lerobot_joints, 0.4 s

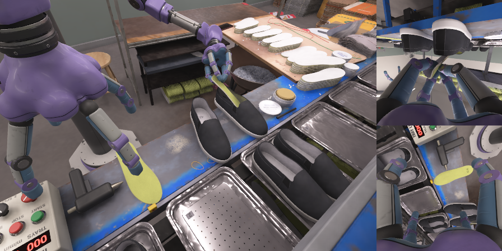R joints 45 -7 73 103 161 13, 693 -199 285, 0 0 -100, -13 99 0, 195, tips 0 -110 179, 109 0 179, 0 109 179, -109 0 179. L joints 11 30 59 -88 70 18, 668 373 115, 66 -70 -27, 36 61 -70, 0, tips 0 6 178, 18 1 178, 1 -8 178, -11 -1 179. Camera 966 -258 564, -40 54 -74, 79 61 1
{"right_j1.pos": 44.8, "right_j2.pos": -6.5, "right_j3.pos": 72.5, "right_j4.pos": 102.8, "right_j5.pos": 161.5, "right_j6.pos": 13.0, "right_grip.pos": 100, "right_thumb_x.pos": 0.0, "right_thumb_y.pos": -109.6, "right_thumb_z.pos": 178.9, "right_index_x.pos": 109.4, "right_index_y.pos": 0.0, "right_index_z.pos": 179.0, "right_middle_x.pos": 0.0, "right_middle_y.pos": 109.4, "right_middle_z.pos": 179.0, "right_ring_x.pos": -109.4, "right_ring_y.pos": 0.0, "right_ring_z.pos": 179.0, "left_j1.pos": 11.2, "left_j2.pos": 29.8, "left_j3.pos": 58.8, "left_j4.pos": -88.2, "left_j5.pos": 69.9, "left_j6.pos": 18.3, "left_grip.pos": 0, "left_thumb_x.pos": 0.0, "left_thumb_y.pos": 6.3, "left_thumb_z.pos": 177.7, "left_index_x.pos": 18.1, "left_index_y.pos": 0.9, "left_index_z.pos": 177.6, "left_middle_x.pos": 0.7, "left_middle_y.pos": -7.6, "left_middle_z.pos": 177.8, "left_ring_x.pos": -10.8, "left_ring_y.pos": -1.0, "left_ring_z.pos": 179.0}

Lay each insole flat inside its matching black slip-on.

{"right_j1.pos": 44.9, "right_j2.pos": -6.4, "right_j3.pos": 72.5, "right_j4.pos": 103.0, "right_j5.pos": 161.4, "right_j6.pos": 13.0, "right_grip.pos": 100, "right_thumb_x.pos": 0.0, "right_thumb_y.pos": -109.6, "right_thumb_z.pos": 178.9, "right_index_x.pos": 109.3, "right_index_y.pos": 0.0, "right_index_z.pos": 179.0, "right_middle_x.pos": 0.0, "right_middle_y.pos": 109.3, "right_middle_z.pos": 179.0, "right_ring_x.pos": -109.3, "right_ring_y.pos": 0.0, "right_ring_z.pos": 179.0, "left_j1.pos": 21.6, "left_j2.pos": 28.8, "left_j3.pos": 50.3, "left_j4.pos": -106.6, "left_j5.pos": 82.2, "left_j6.pos": 20.9, "left_grip.pos": 0, "left_thumb_x.pos": 0.0, "left_thumb_y.pos": -19.3, "left_thumb_z.pos": 158.7, "left_index_x.pos": -18.1, "left_index_y.pos": 0.3, "left_index_z.pos": 151.6, "left_middle_x.pos": -0.2, "left_middle_y.pos": 28.5, "left_middle_z.pos": 147.7, "left_ring_x.pos": 28.4, "left_ring_y.pos": 0.5, "left_ring_z.pos": 147.7}
